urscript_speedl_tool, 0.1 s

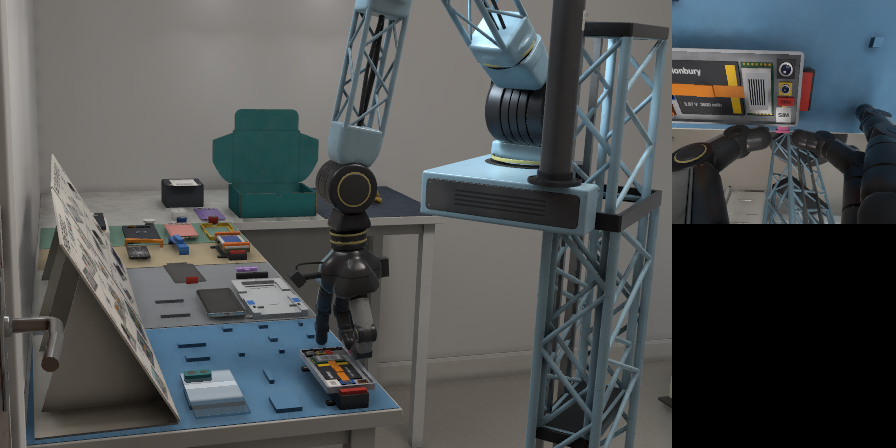R 46 504 1378, 8 100 1, -27 1 96, 21, tips 0 -26 158, 30 95 176, 0 18 161, -30 94 176. Base. Camera 1336, 1 21 98, 100 -3 0

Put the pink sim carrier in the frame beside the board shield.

speedl(in_tool([-0.025, 0.036, 0.028, -0.03, 0.18, -0.35]), a=5)
rq_move(220)
set_thumb([0.000, 0.017, -0.003])
set_index([0.000, 0.085, -0.045])
set_middle([0.000, 0.000, 0.000])
set_ring([0.000, 0.090, -0.045])
set_base([0.000, 0.000, 0.00])
